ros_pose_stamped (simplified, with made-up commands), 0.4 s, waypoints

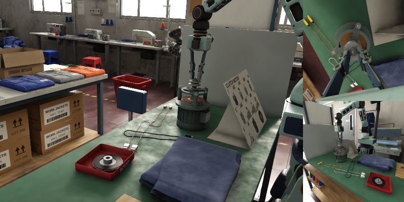R 507 -109 260, 0 0 -100, -100 3 0, 23. Base. Camera 63 1067 520, 48 -82 -31, -86 -51 5
pose: {position: {x: 0.5070, y: -0.1089, z: 0.2599}, orientation: {x: -0.698, y: 0.716, z: 0.002, w: 0.001}}
gripper: {position: 0.0234}
base: {forward: 0.0000, left: 0.0000, turn_left: 0.000}

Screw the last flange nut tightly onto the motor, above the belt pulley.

pose: {position: {x: 0.5044, y: -0.1046, z: 0.2849}, orientation: {x: -0.696, y: 0.718, z: 0.002, w: 0.000}}
gripper: {position: 0.0603}
base: {forward: 0.0001, left: -0.0002, turn_left: 0.001}
